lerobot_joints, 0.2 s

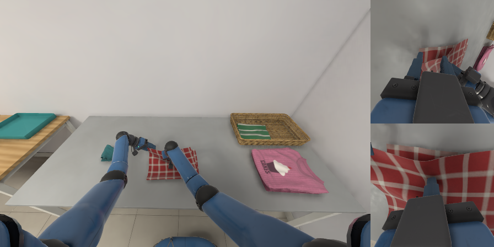R joints -32 34 58 1 -71 13, 611 123 818, 29 20 -94, 34 -93 -9, 0. L joints 18 40 46 42 -89 -18, 667 247 855, 17 -64 -75, -4 -76 65, 44. Torso joints 668. Base. Head 0 42. Camera 112 -1 1601, 74 0 -67, 0 -100 0
{"right_j1.pos": -32.2, "right_j2.pos": 34.1, "right_j3.pos": 57.9, "right_j4.pos": 0.9, "right_j5.pos": -71.3, "right_j6.pos": 12.8, "right_grip.pos": 0, "left_j1.pos": 17.6, "left_j2.pos": 40.1, "left_j3.pos": 46.1, "left_j4.pos": 41.6, "left_j5.pos": -89.0, "left_j6.pos": -17.9, "left_grip.pos": 47, "t1.pos": 667.9, "forward.pos": 0.0, "left.pos": 0.0, "turn_left.pos": 0.0, "pan.pos": 0.0, "tilt.pos": 42.0}

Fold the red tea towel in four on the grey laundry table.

{"right_j1.pos": -32.1, "right_j2.pos": 34.2, "right_j3.pos": 56.4, "right_j4.pos": 0.9, "right_j5.pos": -70.7, "right_j6.pos": 12.8, "right_grip.pos": 0, "left_j1.pos": 17.8, "left_j2.pos": 40.6, "left_j3.pos": 45.5, "left_j4.pos": 41.5, "left_j5.pos": -88.8, "left_j6.pos": -18.0, "left_grip.pos": 47, "t1.pos": 667.6, "forward.pos": 0.0, "left.pos": -0.1, "turn_left.pos": 0.0, "pan.pos": 0.0, "tilt.pos": 42.2}
